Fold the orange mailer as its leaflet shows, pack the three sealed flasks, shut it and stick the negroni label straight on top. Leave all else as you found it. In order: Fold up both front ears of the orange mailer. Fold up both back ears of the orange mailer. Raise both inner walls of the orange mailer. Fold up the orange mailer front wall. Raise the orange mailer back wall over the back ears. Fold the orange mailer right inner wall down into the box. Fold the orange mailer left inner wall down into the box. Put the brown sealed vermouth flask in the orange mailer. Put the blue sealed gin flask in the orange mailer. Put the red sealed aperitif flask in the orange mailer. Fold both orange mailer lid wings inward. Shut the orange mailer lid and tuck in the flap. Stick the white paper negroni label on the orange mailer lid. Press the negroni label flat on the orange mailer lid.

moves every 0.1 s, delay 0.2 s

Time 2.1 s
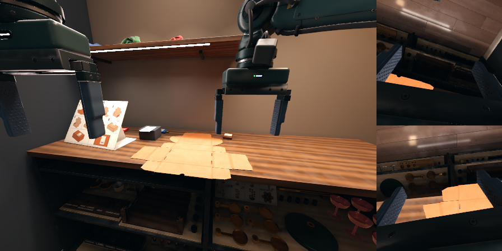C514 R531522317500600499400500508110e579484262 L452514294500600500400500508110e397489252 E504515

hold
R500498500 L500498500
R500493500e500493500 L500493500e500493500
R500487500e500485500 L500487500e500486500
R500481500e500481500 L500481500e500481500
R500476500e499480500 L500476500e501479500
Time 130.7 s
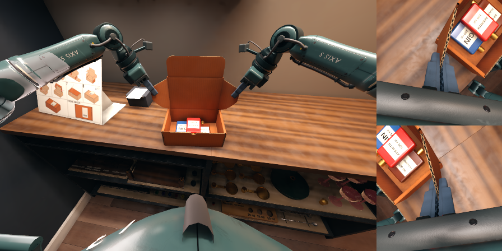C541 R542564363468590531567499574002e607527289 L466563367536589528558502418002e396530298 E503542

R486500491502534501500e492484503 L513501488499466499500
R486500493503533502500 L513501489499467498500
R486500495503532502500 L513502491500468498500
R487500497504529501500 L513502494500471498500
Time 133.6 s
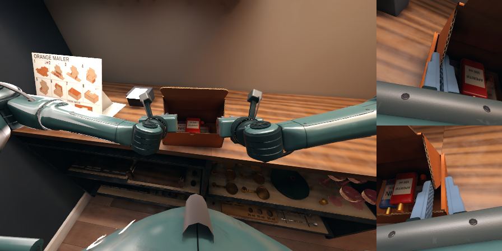C541 R535571339489553584599497515020e616521278 L477577351502541591600496499002e403535304 E503542

R506481501490475491540
R501478502492474488533
R496474504494471484500
R493470506496469481500
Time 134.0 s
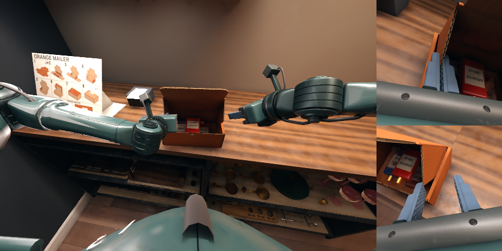C541 R540563339467570563584492553054e621512265 L477576351502541591600496499002e403535304 E503542

R491467506496466479500
R488466507495465478500
R482467508494465477500
R474472510492470479500
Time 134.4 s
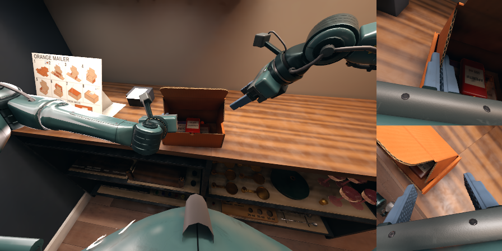C541 R537549342464584541545478586074e613504272 L477576351502541591600496500002e403535304 E503542

R463484512491483483500
R456494513491494486500
R453500514491499488500e429489529
R453501514491501489500
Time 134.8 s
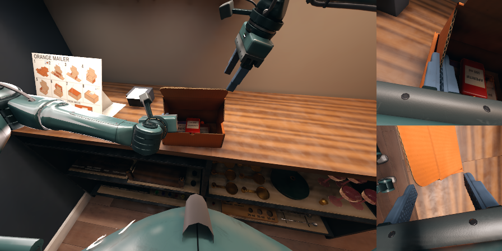C541 R523539346479596518505483598074e587495288 L477576350502541591600496500002e403535304 E503542

R455501513492502490500
R459503511493502491500
R470508508495501493500
R481514505497501496500
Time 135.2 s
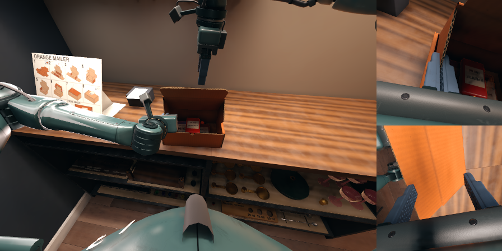C541 R503539351495600504505496600074e555497297 L477576350502541591600496499002e403535304 E503542

R492515498
R498514492
R500515488
R499519487
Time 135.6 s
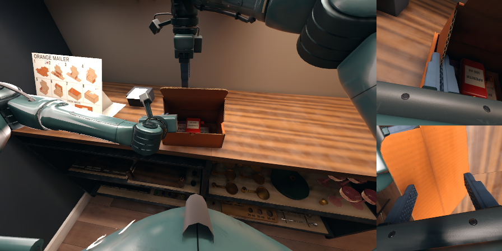C541 R496545351500600499505501600074e549500298 L477576350502541591600496499002e403535304 E503542

R500523490
R500525494
R500524497
R500520500
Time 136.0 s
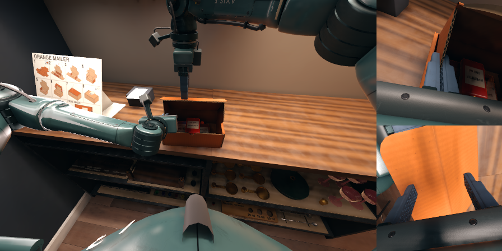C541 R496553346500600500506500600074e555501299 L477577350502540592600496499002e403535304 E503542

R500512501
hold
R500503500
hold
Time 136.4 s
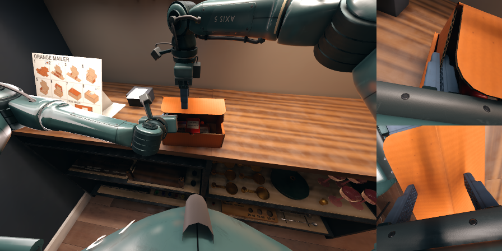C541 R496559346500600499506501600073e555502300 L477577350502540592600496499002e403535304 E503542

L500501500498500499518
L499501500499502500500
L498500500499503502500
L498499498499503502500e497492497
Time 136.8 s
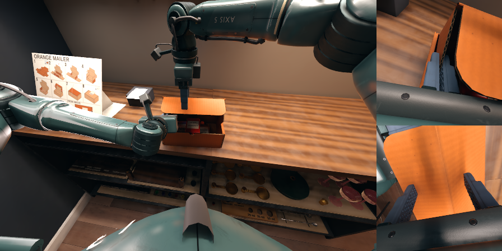C541 R496559346500600499506501600074e556503300 L477577350502540591600496499012e402535303 E503542

L498498495499503502500
L495491483498507502500
L490486472496512503500
L484487479493520504500
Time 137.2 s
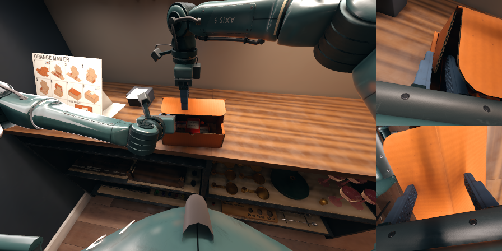C541 R496559346500600499505501600074e555503300 L476576348506542591600499494020e398532301 E503542

L479492493489527505500e440497438
L479495501490528504480e452499439
L485496505493525503500e472493456
L489499508494522503500
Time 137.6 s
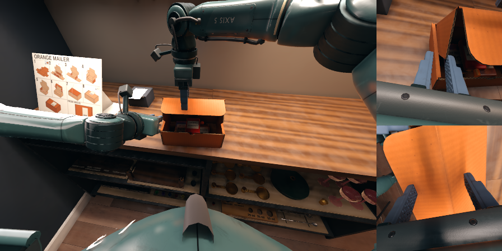C541 R496559346500600499505501600074e556503300 L468571341531554578593502462020e377529278 E503542

L489500510494520503500
L490501514495520504500
L493504522496520504500
L495508529497519504500e510501519
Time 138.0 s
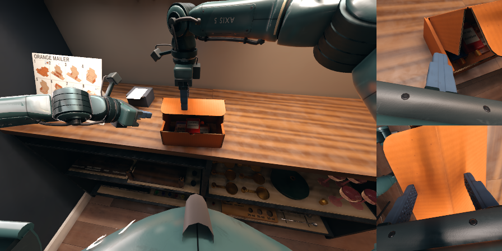C541 R496559346500600499505501600074e556503300 L462571345551563559575501434000e373526270 E503542

L497510533497521504500e514513528
L500512538497525505500e523517539
L507513541498527505500
L518512540499526505500
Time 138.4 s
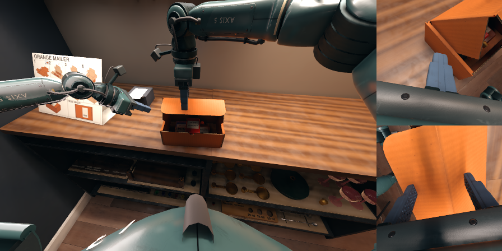C541 R496559346500600499505501600074e556503300 L460574358562569537551500414000e380530283 E503542

L525511536499524505500
L526510530500520504500
L523510526500517504500
R501504503502500500503 L524514521500514503500
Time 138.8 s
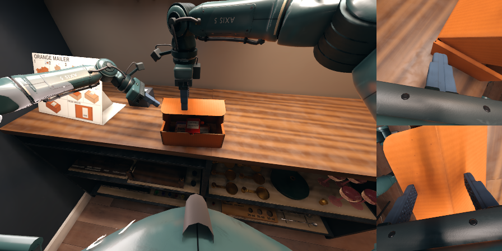C541 R496559346500600499505501600074e556503300 L469579374566574510515500401000e402535303 E503542

R501511504504500500500e501498499 L530524512501509502500
R501517505505500499500 L527529503501505502500
R501517506508500499500 L515519495
R500516507510499500494 L505507493
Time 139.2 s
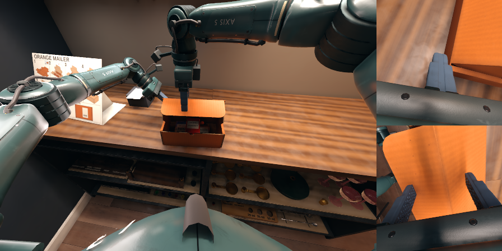C541 R496562346500600502505498600077e556502300 L481587380564576497496500400000e421540312 E503542

R500514506513500500500 L501504493
R500513505514500500489
R500513505515500499500
R500513505515500499494
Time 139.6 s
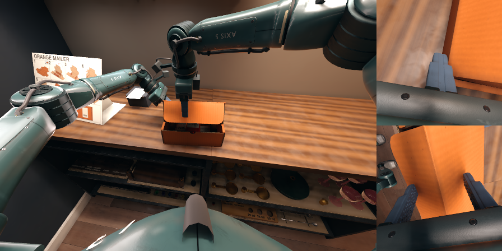C541 R496568348501599517505483598067e559500299 L483589379564577497495501400000e419540311 E503542

R500512504513500500500
R500513502511500500500
R500513500509500500497
R500513498505500500500
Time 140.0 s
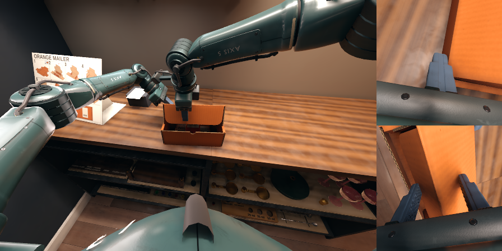C541 R496573349502593536505464593060e559497297 L483589379564577497495501400000e419540311 E503542

R500513497503500499500
R500511498
hold
hold
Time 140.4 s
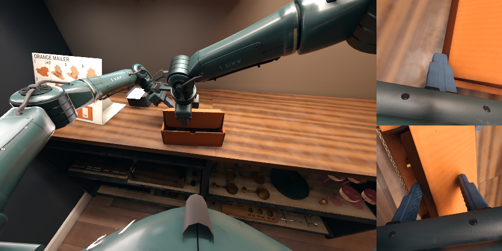C541 R496578348503590544505456589057e557496296 L483589379564577497495501400000e419540311 E503542

hold
R500505498494500500513
R500507494489500501522
R500507492485500501500
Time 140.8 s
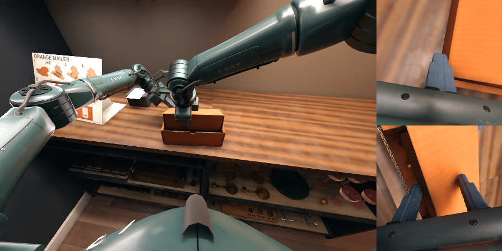C541 R496578347503591542505458591060e557496297 L483589379564577497495501400000e419540311 E503542

R500506491483500501500
R500507492482500501500
R500508493482500501500
R500508495484500501500
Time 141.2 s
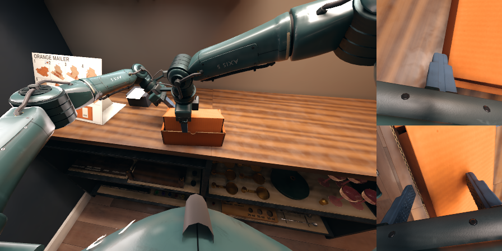C541 R496580344501597523505477597080e559503300 L483589379564577497495500400000e419540311 E503542

R500509496487500500500
R500510497491500500500
R500511498495500500500
R500509499
